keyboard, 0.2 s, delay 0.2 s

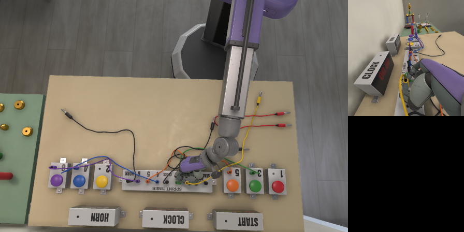R 51 1028 -23, -6 72 -69, -96 14 23, 0, tips 18 37 105, 19 59 103, 7 33 70, -8 28 64, -17 31 56. Base. Camera 1120, 0 97 23, 100 0 0

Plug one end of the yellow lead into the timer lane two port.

> f5 i1 j1
